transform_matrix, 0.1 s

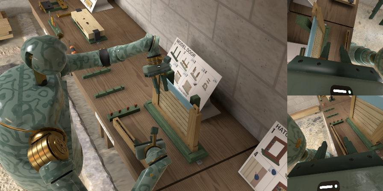R 402 -97 268, -4 89 -46, 100 6 3, 54. L 532 120 332, 14 -51 -85, -97 -26 0, 30. Base. Camera 187 -1024 1323, 17 74 -65, 98 -22 0
right matrix: -0.058 0.998 -0.040 0.402 0.459 0.062 0.886 -0.097 0.887 0.034 -0.461 0.268; gripper: 0.054
left matrix: 0.224 -0.965 0.136 0.532 -0.820 -0.262 -0.509 0.120 0.527 0.002 -0.850 0.332; gripper: 0.030
base: 0.000 0.000 0.000

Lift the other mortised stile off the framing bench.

right matrix: -0.108 0.989 -0.101 0.405 0.539 0.144 0.830 -0.048 0.835 0.035 -0.549 0.228
left matrix: 0.223 -0.966 0.130 0.530 -0.820 -0.258 -0.510 0.120 0.527 0.007 -0.850 0.331
